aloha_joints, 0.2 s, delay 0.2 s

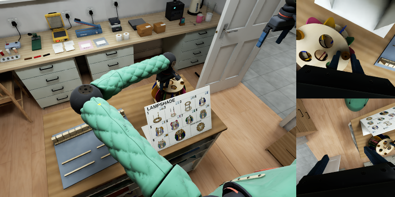R joints 145 63 -122 112 -63 98 -135, 630 -393 536, 0 0 -100, 0 100 0, 110. L joints 94 31 -100 97 92 -81 83, 799 51 187, 0 0 -100, -29 96 0, 33. Torso joints 749. Base. Camera 107 410 970, 61 -22 -76, -31 -95 3
[1.643, 0.538, -1.752, 1.696, 1.608, -1.419, 1.446, 0.30, 2.524, 1.104, -2.125, 1.963, -1.094, 1.717, -2.363, 1.00, 0.749, 0.000, 0.000, 0.000]

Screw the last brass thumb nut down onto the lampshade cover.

[1.658, 0.536, -1.770, 1.696, 1.622, -1.406, 2.345, 0.30, 2.525, 1.103, -2.124, 1.962, -1.093, 1.718, -2.363, 1.00, 0.748, 0.000, 0.000, 0.000]
